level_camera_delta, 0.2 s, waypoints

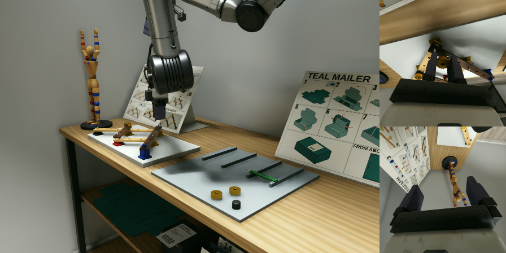R -128 -60 1193, -35 93 14, -50 -6 -86, 94. L -115 236 1070, 0 100 -1, 30 -1 -96, 26. Camera 336, 0 25 97, 100 1 0

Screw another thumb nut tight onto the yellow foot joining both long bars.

R500500500 L495506515501485500475
